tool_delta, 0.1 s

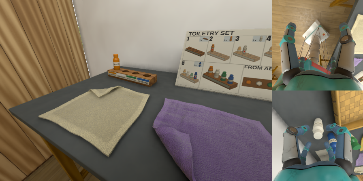R 789 71 238, 0 100 3, -100 0 3, 60, tips 0 -37 123, 37 0 123, 0 37 123, -37 0 123. L -291 19 4, 0 100 -1, -43 1 90, 126, tips 0 73 123, 73 0 123, 0 -73 123, -73 0 123. Base. Head -25 28. Camera 206, 0 46 89, 100 0 0

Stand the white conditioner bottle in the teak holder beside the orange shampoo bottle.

R501500525500500500491t500505500i495500500m500495500r505500500 L500500500 B500500500
